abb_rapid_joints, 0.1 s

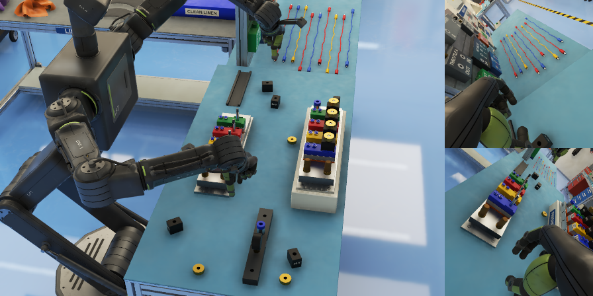R joints 101 57 -95 85 129 -76 -62, 484 -248 99, -1 1 -100, 5 100 1, 35, tips 15 22 124, 24 72 125, 6 72 125, -10 40 66, -22 39 60. L joints 130 42 -134 90 86 -98 123, 508 388 131, 0 3 -100, -3 -100 -3, 24, tips 17 -20 106, 16 -74 107, 7 -44 74, -10 -40 66, -21 -39 60. Torso joints 335. Base. Camera 722 -1368 1122, -18 77 -62, 98 21 -3
T_ROB_R: MoveAbsJ [101.2,56.8,-95.2,84.8,128.6,-76.2,-62.0], vmax, fine, tool0;
T_ROB_R: g_MoveTo 35.4;
T_ROB_R: Set_thumb [14.9,21.6,124.3];
T_ROB_R: Set_index [24.1,71.8,125.2];
T_ROB_R: Set_middle [6.3,72.3,125.5];
T_ROB_R: Set_ring [-9.8,40.3,66.4];
T_ROB_R: Set_little [-21.5,38.8,59.9];
T_ROB_L: MoveAbsJ [129.7,42.2,-133.6,89.8,86.5,-98.4,122.7], vmax, fine, tool0;
T_ROB_L: g_MoveTo 24.3;
T_ROB_L: Set_thumb [16.7,-19.7,106.1];
T_ROB_L: Set_index [16.4,-74.1,107.3];
T_ROB_L: Set_middle [6.6,-43.8,74.2];
T_ROB_L: Set_ring [-9.7,-40.3,65.7];
T_ROB_L: Set_little [-21.4,-39.3,59.8];
Set_torso [335.1];
Set_base [0.0,0.0,0.0];

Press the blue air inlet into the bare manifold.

T_ROB_R: MoveAbsJ [102.8,59.3,-97.7,84.0,124.1,-68.6,-50.7], vmax, fine, tool0;
T_ROB_R: g_MoveTo 35.5;
T_ROB_R: Set_thumb [15.0,21.6,124.3];
T_ROB_R: Set_middle [6.3,72.3,125.4];
T_ROB_R: Set_little [-21.1,39.2,59.6];
T_ROB_L: Set_thumb [16.8,-19.7,106.1];
T_ROB_L: Set_index [16.3,-74.0,107.3];
T_ROB_L: Set_middle [6.6,-43.8,73.7];
T_ROB_L: Set_ring [-9.8,-40.3,65.5];
T_ROB_L: Set_little [-21.0,-39.4,59.2];
